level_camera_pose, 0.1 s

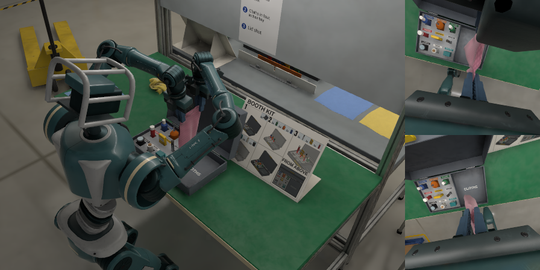R -2 938 1268, -5 100 -4, 72 1 -69, 10. L -71 939 1196, 10 99 12, 73 1 -68, 3. Base. Camera 2094, 1 65 76, 100 -1 0
R500735567495600496572501431010 L482735549510599512573501432003 B500500500

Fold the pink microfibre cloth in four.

R503736564495600496571501429007 L485736546511599512572501431004
